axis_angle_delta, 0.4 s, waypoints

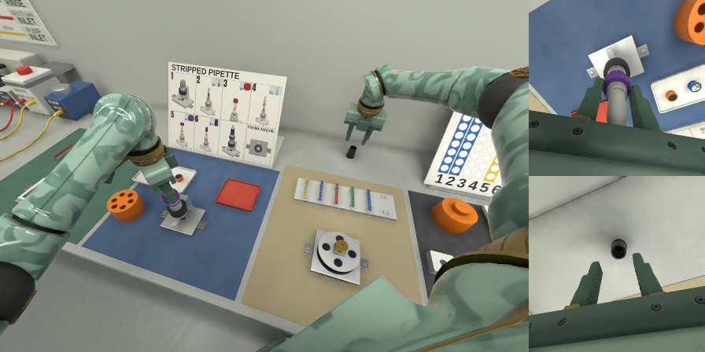R 514 -593 85, 9 -12 -99, -79 -61 0, 43. L 536 21 132, 0 0 -100, 99 15 0, 36. Base. Head -28 48. Camera 145 -37 546, 59 -31 -74, -47 -88 0

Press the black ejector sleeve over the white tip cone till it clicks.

right position: 0.0 -0.4 -4.6
left position: 0.1 0.0 -0.2; rotation: 0.02 0.16 -0.99 0.9; gripper: 2.6
base: 0.0 0.0 0.0
